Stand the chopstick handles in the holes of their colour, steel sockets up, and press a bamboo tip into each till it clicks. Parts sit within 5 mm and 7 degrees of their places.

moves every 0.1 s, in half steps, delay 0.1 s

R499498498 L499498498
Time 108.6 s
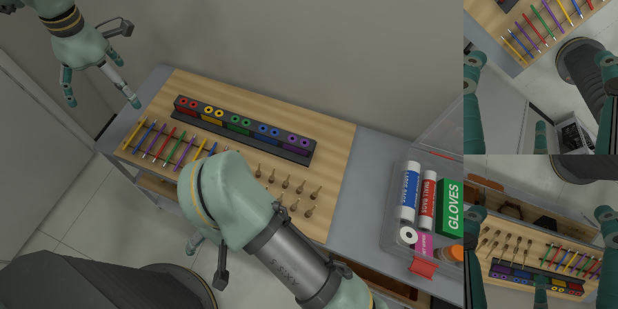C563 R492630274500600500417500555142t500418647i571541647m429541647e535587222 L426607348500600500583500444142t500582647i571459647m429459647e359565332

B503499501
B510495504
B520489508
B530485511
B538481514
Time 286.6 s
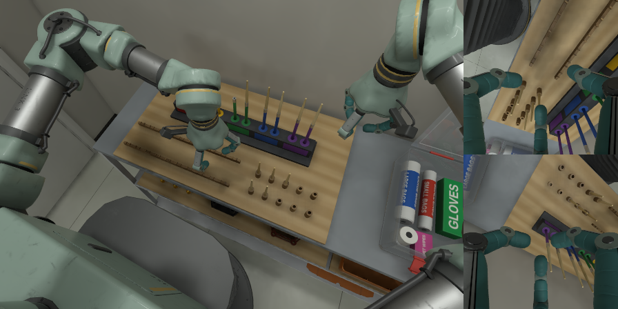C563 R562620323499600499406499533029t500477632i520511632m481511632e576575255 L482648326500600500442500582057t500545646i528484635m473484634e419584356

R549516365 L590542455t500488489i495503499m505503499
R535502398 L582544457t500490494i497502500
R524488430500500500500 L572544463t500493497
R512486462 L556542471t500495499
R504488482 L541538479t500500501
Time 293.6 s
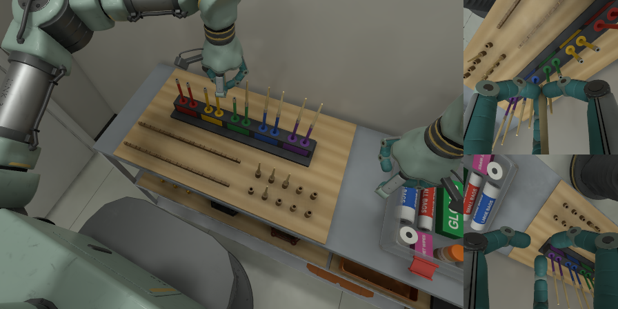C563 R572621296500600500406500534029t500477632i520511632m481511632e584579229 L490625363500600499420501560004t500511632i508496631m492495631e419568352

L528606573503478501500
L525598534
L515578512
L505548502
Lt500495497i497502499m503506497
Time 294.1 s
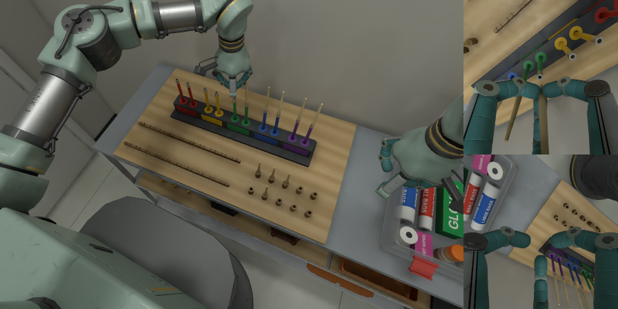C563 R572622296500600500406499534029t500477632i520511632m481511632e584579228 L495643375500600499413500550004t500511632i508496631m492495631e427580353

R496496499
L499502496
hold
hold
hold
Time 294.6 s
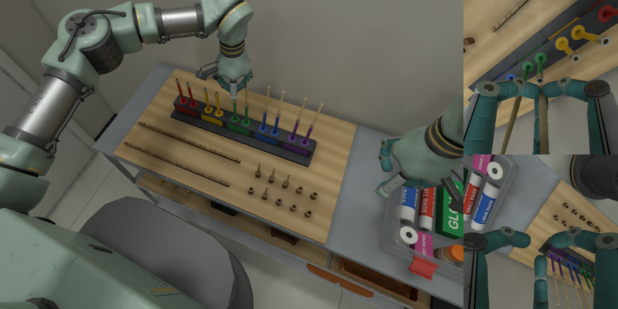C563 R572621296500600500406499534029t500477632i520511632m481511632e584579229 L495645375500600500413500550004t500511632i508495631m491496632e427583353

hold
L499502496501500497500i498503498m505504496
L499508496503500497500
L498512494
L497514497
L497514499502500499500
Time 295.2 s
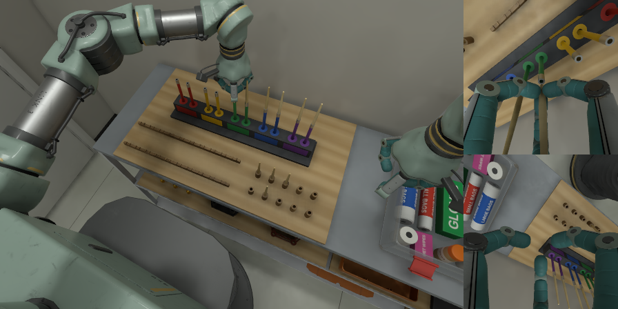C563 R572621296500600500406500534029t500477632i520511632m481511632e584579229 L495646375501600501413500550004t500511632i508496631m491495632e427583353

L497514499
L496512499
L496512499
L496508499
hold
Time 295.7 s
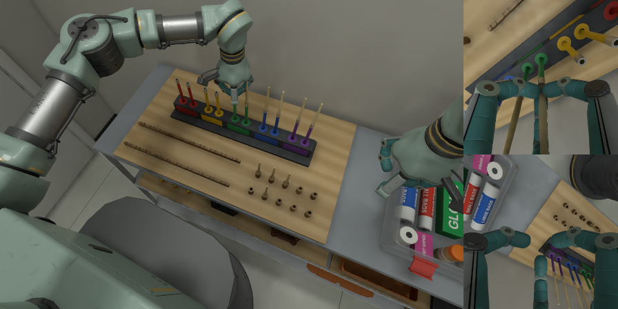C563 R572621296500600500406499534029t500477632i520511632m481511632e584579229 L495649375501600501413500550004t500511632i508496631m492495632e427585354

hold
hold
hold
hold
L497510497
L497520497
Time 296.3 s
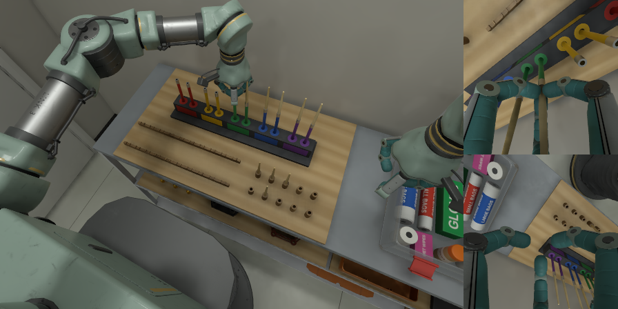C563 R572621296500600500406499534029t500477632i520511632m481511632e584579229 L495650375501600502413500550004t500511632i508496631m492495631e427586354

L497530497
L496534499
L496530499
Lt500496499i495502497m505503497
L496514499
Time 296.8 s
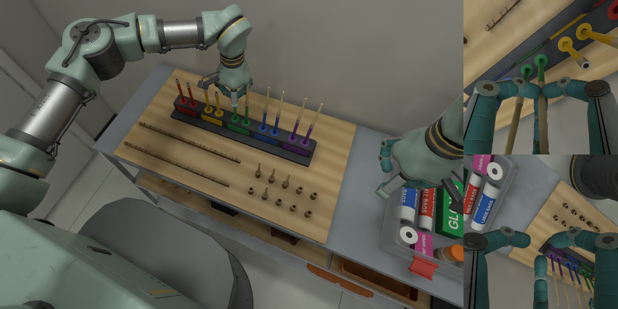C563 R572621296500600501406500534029t500477632i520511632m481511632e584579229 L495652375502600502413500550004t500511631i508496631m492495631e427587354

L496500499
L496490499
L496482499
hold
L497486497
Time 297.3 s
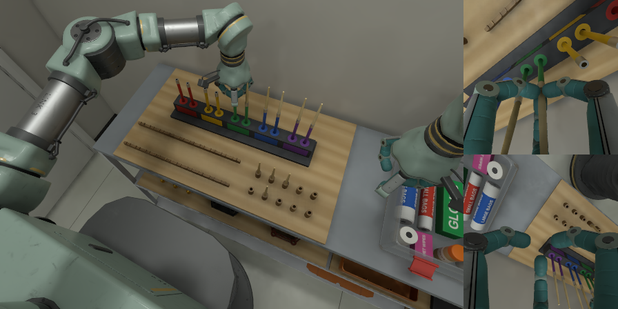C563 R572622297500600500406500534029t500477632i520511632m481511632e584579229 L495651375501600501413500550004t500511632i508495631m492495632e427587354

L496498495
L497508497
hold
hold
L497500499
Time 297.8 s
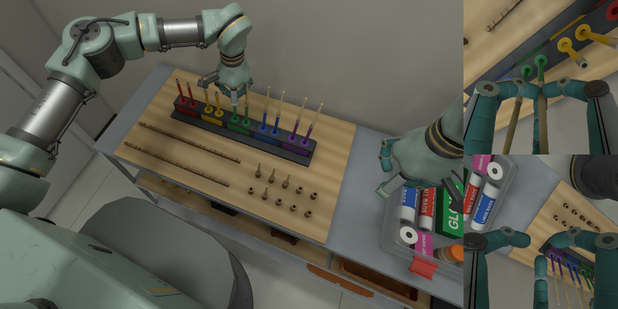C563 R572621296500600500406499534029t500477632i520511632m481511632e584579229 L495651375501600501413500550004t500511632i508495631m492495632e427587354

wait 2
Lt500498498i498502498m503502498
L497492499t500499500i499500500m501500500
L497468499t500502500i501499500m499499500
L497434499t500503500i502498500m497499500
L497388497t500504500i504498500m496498500
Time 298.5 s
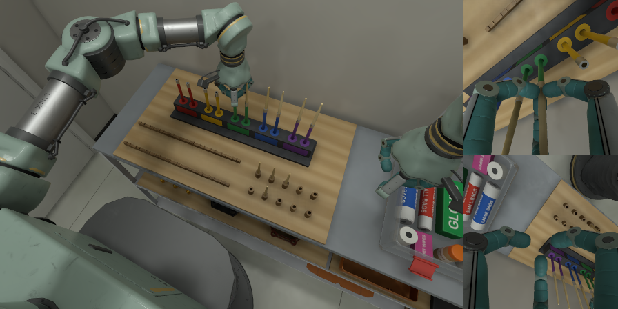C563 R572621296500600500406500534029t500477632i520511632m481511632e584579229 L495650375501600501413500550006t500512632i508494632m491494632e427586354

L498350494t500508500i508496500m492496500
L503330478t500509501i509495501m491495501
L512332455500502500500i508496501
L529372411500516500500
L544424374498532501500t500501500
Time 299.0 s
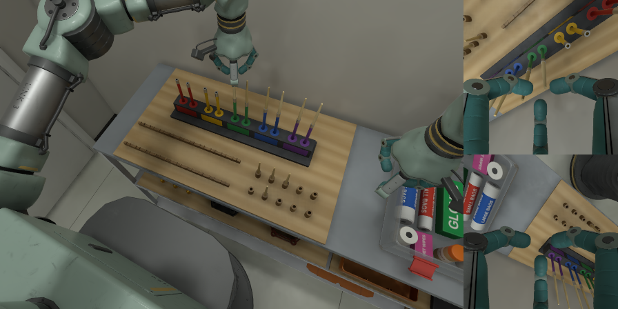C563 R572621296500600500406500534029t500477632i520511632m481511632e584579229 L496624373501600502413500550027t500522633i517489632m482489633e428569350

L553488347499544503500
L554538342499548503500
L551584352498548501500
L543616372498544501500
L534644394498534501500
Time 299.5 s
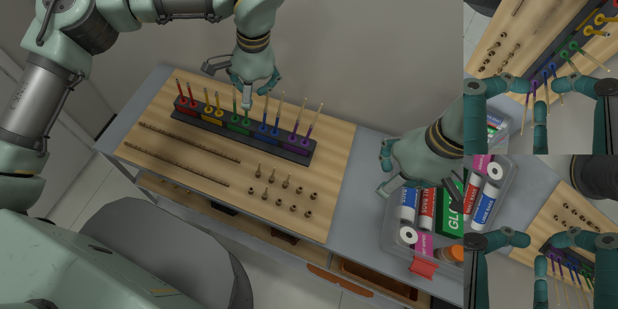C563 R572621296500600500406499534029t500477632i520511632m481511632e584579229 L506621346500600501429499570030t500523633i520488633m480488633e435565345

L527660416498524501500
L517666441
L510660458
L504632475
L501598485499502498500
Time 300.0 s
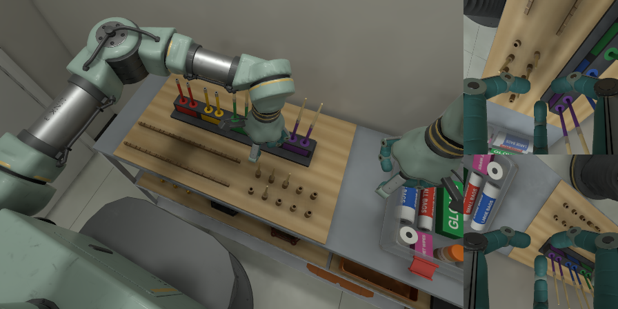C563 R572622296500600500406499534029t500477632i520511632m481511632e584579229 L512651330499600500441499581030t500523633i520488633m480488633e444584346

L500558494
hold
hold
hold
hold
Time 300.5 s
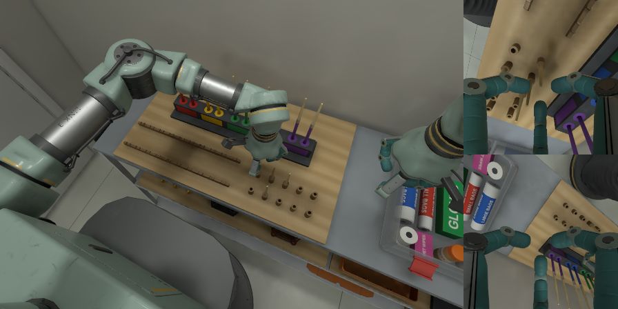C563 R572621296500600500406500534029t500477632i520511632m481511632e584579229 L513664329500600500442500582030t500523633i520488633m480488633e445593346

hold
L496522499t500491500i493504500m507505500
L496550499t500487500i490506500m511507500
L495578498t500491500i492505500m508505500
L497588499t500499499i497502498m503502498
L497582499t500499500i497502500m503502499
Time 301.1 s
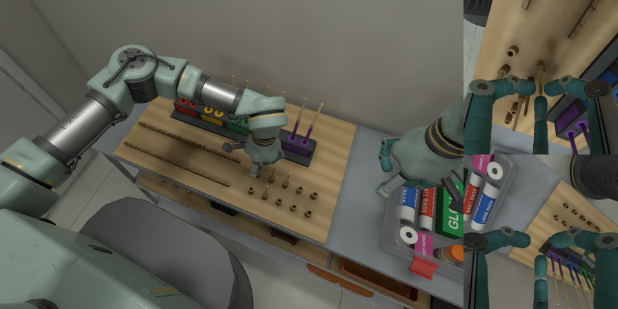C563 R572621296500600500406500534029t500477632i520511632m481511632e584579229 L513670329500600500442500582011t500512633i512493633m488493633e445598346

L497564499t500500499i498501499m502501498
L497540499t500497498i496503497m505503497
L495520498t500500499i499500500m501500500
Lt500498499i498501499m502501499
Lt500496499i496503498m504502498
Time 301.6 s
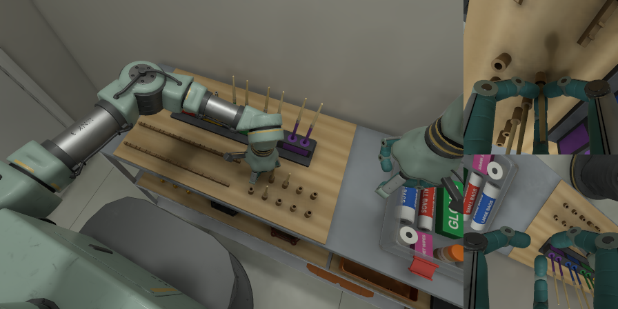C563 R572621296500600500406500534029t500477632i520511632m481511632e584579229 L513683329500600500442500582006t500512631i509495631m492495631e446606345

L497500499t500495498i494504496m505503496
hold
Lm505503497
hold
L497496499
L497480499
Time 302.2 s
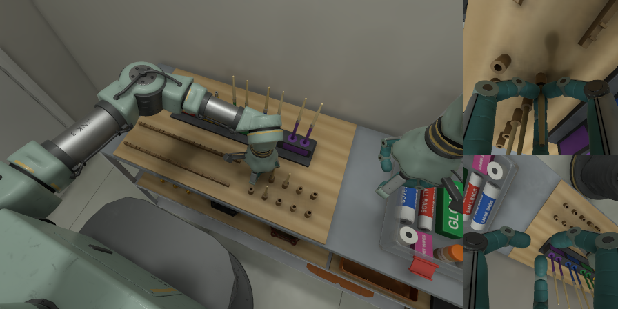C563 R572621296500600500406500534029t500477632i520511632m481511632e584579229 L512683329500600500442500582004t500511631i508495631m492495631e446606345

L497460499
L497444499
L496440499
L487454511
L481474524
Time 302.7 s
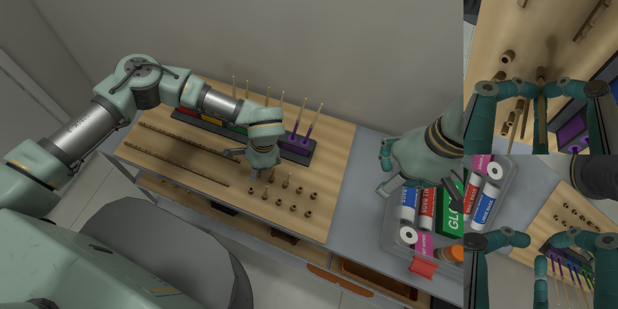C563 R572621296500600500406500534029t500477632i520511632m481511632e584579229 L512676329500600500442500582004t500511631i508495631m492495631e445602346

L475502530
L476524528
L482544519
L489554510
L494560502
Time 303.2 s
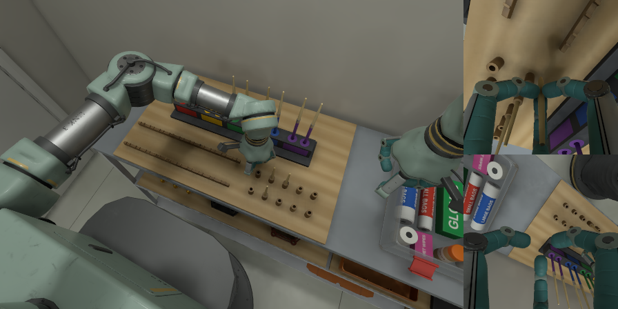C563 R572621296500600500406500534029t500477632i520511632m481511632e584579229 L509678334500600500442500582004t500511631i508495631m492495631e441602348

L496564499
L497556499
L495548498
L496536499
L496518499i496504497m504504497
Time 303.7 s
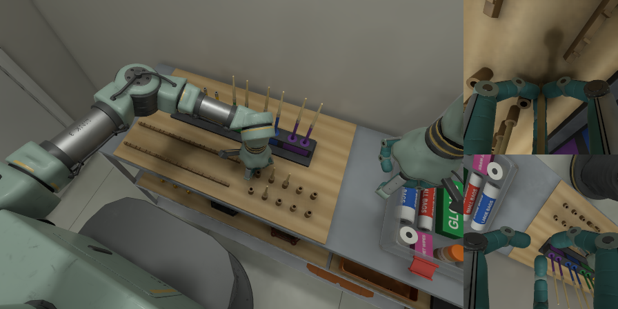C563 R572621296500600501406500534029t500477632i520511632m481511632e584579229 L509688334500600500442500582004t500511631i508494631m493495630e442609347

L496480499
L496444499
L496396501
L494358502
L484338502500498500500
